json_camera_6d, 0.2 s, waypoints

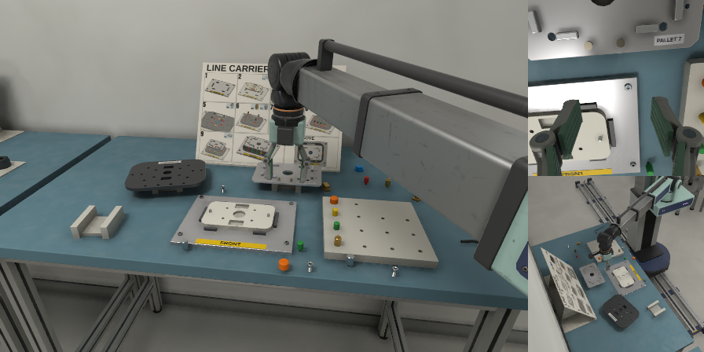R 50 -2 763, 0 89 46, 98 9 -17, 64. Base. Camera 1279, 0 -89 -46
{"arm": {"position": [0.050, -0.002, 0.763], "rotation": [0.189, -0.452, 0.872, 0.982, 0.085, -0.168], "gripper": 0.064}, "base": [0.000, 0.000, 0.000]}

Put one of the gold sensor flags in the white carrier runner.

{"arm": {"position": [0.080, -0.011, 0.781], "rotation": [-0.219, -0.448, 0.867, 0.976, -0.102, 0.193], "gripper": 0.059}, "base": [0.000, 0.000, 0.000]}
